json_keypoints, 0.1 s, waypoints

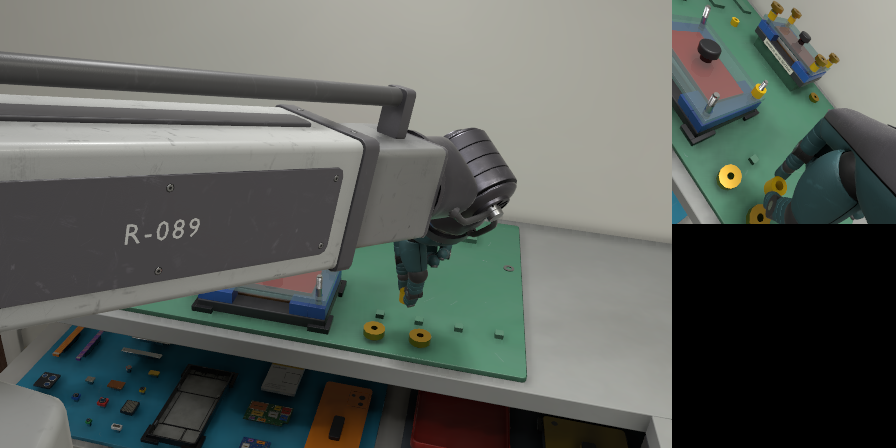R 510 -389 85, -1 -1 -100, 100 8 -1, 0, tips 15 33 122, 16 61 122, 7 33 73, -8 29 66, -17 31 59. Base. Camera -166 -246 536, 88 -7 -47, -5 -100 5
{"arm": {"points": [510.8, -388.3, 205.1, 500.1, -390.3, 85.2, 520.0, -388.6, 85.0], "thumb": [15.0, 33.2, 121.8], "index": [15.9, 60.9, 122.0], "middle": [6.8, 32.5, 72.9], "ring": [-7.7, 28.9, 66.3], "little": [-16.9, 31.2, 58.5]}, "base": [0.0, 0.0, 0.000]}

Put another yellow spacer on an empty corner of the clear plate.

{"arm": {"points": [525.7, -335.9, 226.4, 514.9, -337.2, 106.4, 535.3, -335.6, 106.3], "thumb": [15.6, 40.2, 119.6], "index": [16.7, 54.6, 121.2], "middle": [6.7, 32.5, 73.5], "ring": [-7.8, 28.8, 64.8], "little": [-15.7, 30.7, 60.6]}, "base": [-0.5, 0.1, 0.000]}
